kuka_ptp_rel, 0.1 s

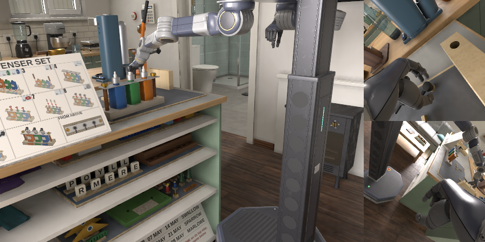R joints 101 88 -74 88 126 -112 -93, 270 -439 1094, 0 0 -100, -4 100 0, 18, tips 15 24 124, 15 70 126, 7 43 74, -10 40 66, -21 39 59. L joints 5 83 -109 23 87 -42 28, 764 141 923, 0 1 -100, -100 -3 0, 37, tips 15 -21 124, 24 -73 125, 6 -73 125, -10 -40 66, -22 -39 59. Torso joints 616. Base. Camera -574 1143 1247, 67 -67 -32, -71 -70 -3

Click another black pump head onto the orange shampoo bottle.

R: GRIP(18.0)
L: PTP_REL {A1 0.21, A2 0.00, A3 0.21, A4 0.22, A5 0.13, A6 0.04, A7 -0.06}
L: GRIP(29.7)
L: SET_thumb({thumb_x 0.0, thumb_y -2.0, thumb_z 0.0})
L: SET_index({index_x 0.0, index_y 2.5, index_z 0.0})
L: SET_middle({middle_x 0.0, middle_y 2.0, middle_z 0.0})
